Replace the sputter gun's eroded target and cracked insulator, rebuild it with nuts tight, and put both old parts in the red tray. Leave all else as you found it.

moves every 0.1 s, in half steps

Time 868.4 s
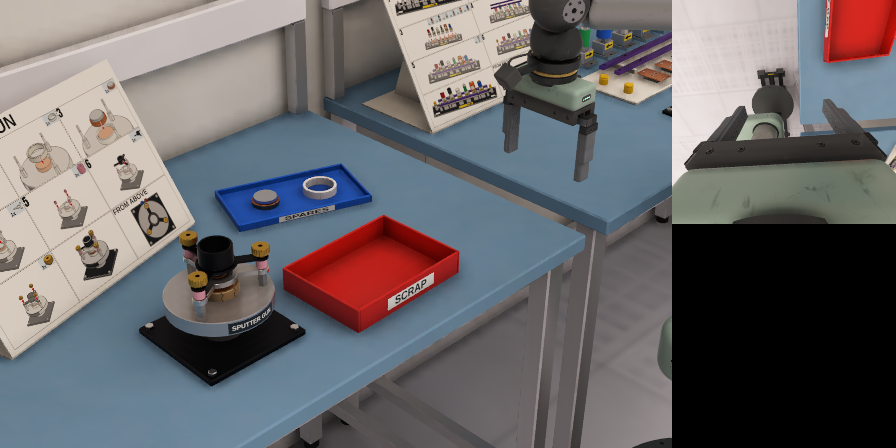C531 R568680593500600500432500573110e649646625

hold
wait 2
R500502500e502490501
Re504484502
Re505480503
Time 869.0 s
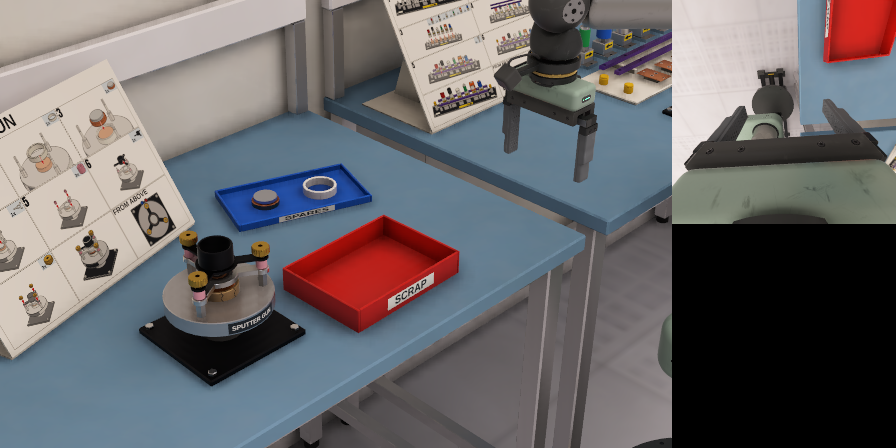C531 R568680593500600500432500573110e649644625

Re505478503
Re505474503
Re505470503
Re505468503
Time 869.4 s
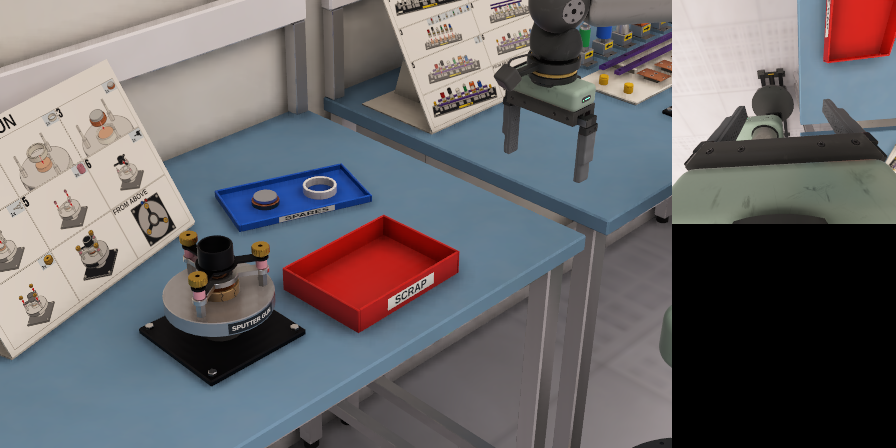C531 R568680593500600500432500573110e650638626

Re505466503
Re505462503
Re504460500
Re504460502
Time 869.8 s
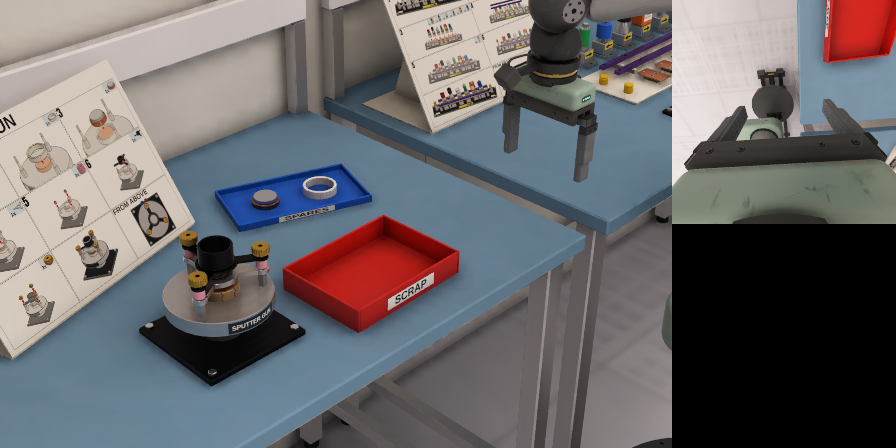C531 R568680594500600500432500573110e652630626

Re502460501
Re502460501
Re500460500
Re500460500
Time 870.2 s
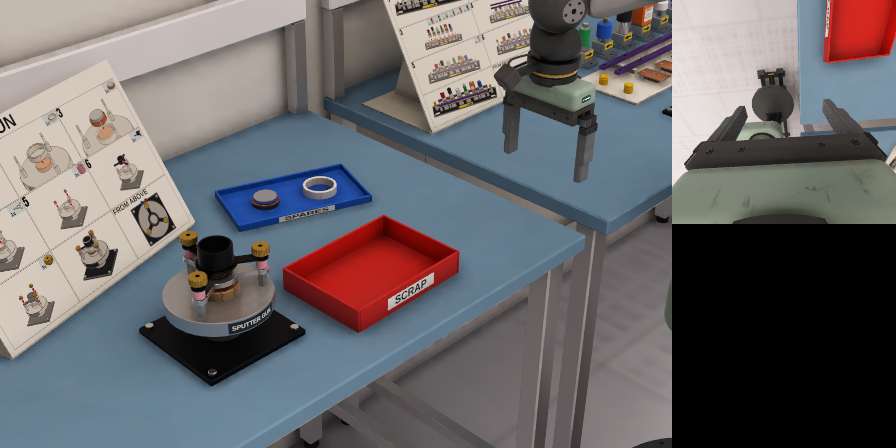C531 R568680593500600500432500573110e652621626

Re498460499
Re498460499
Re496460498
Re496460498
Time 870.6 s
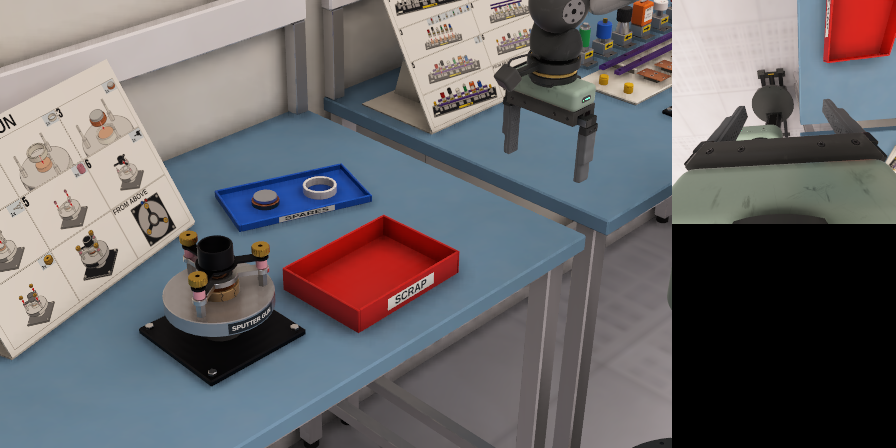C531 R568680593500600500432500573110e651612626

Re496460498
Re495460497
Re495460497
Re493460496
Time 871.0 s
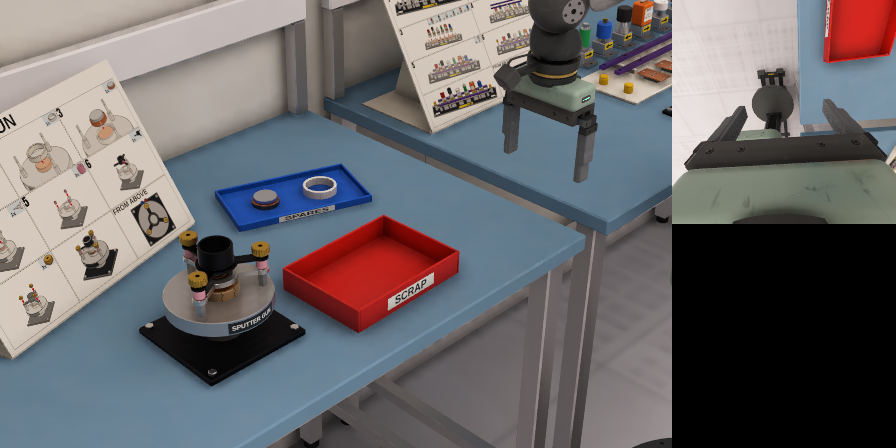C531 R568680594500600500432500573110e650603625

Re493466496
Re495474497
R500498500e496482498
Re496484498
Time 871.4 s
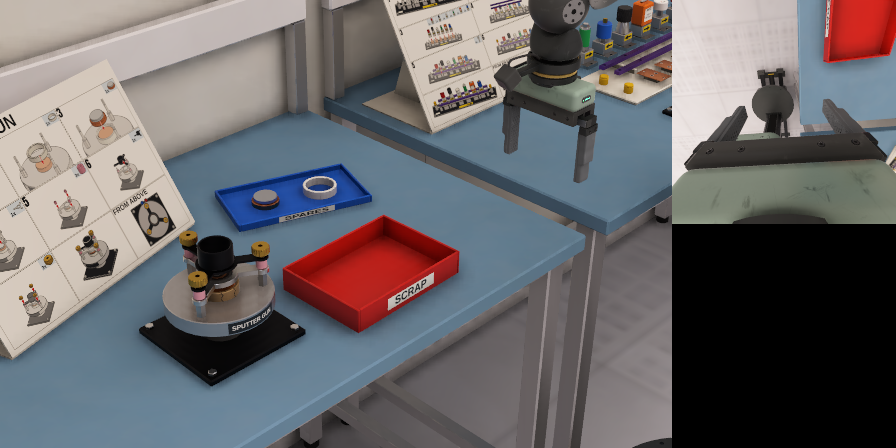C531 R568680594500600500432500573110e649597625

hold
Re498492499
hold
hold
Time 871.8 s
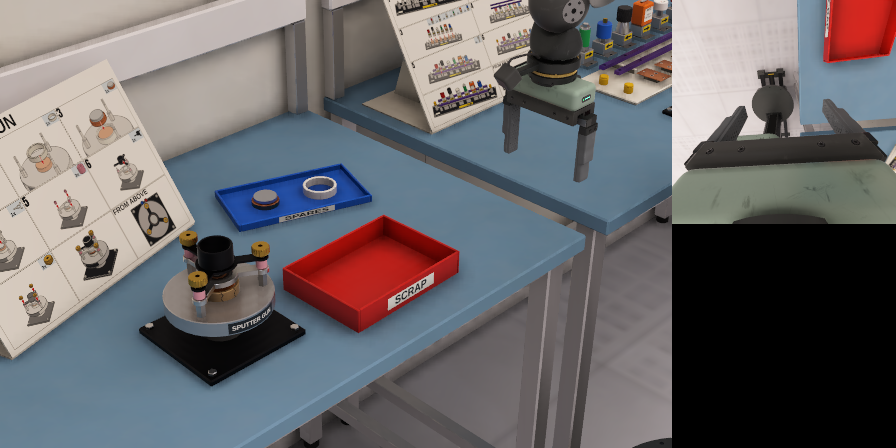C531 R568680594500600500432500573110e648595625

hold
hold
B505500500
B518500500
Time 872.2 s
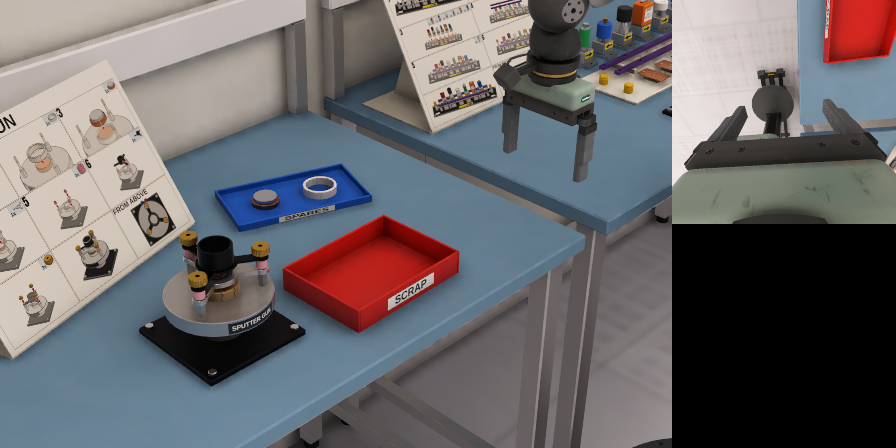C531 R567680593500600500432500573110e648595624

B534500500
B545500500
B549500500
B546500500
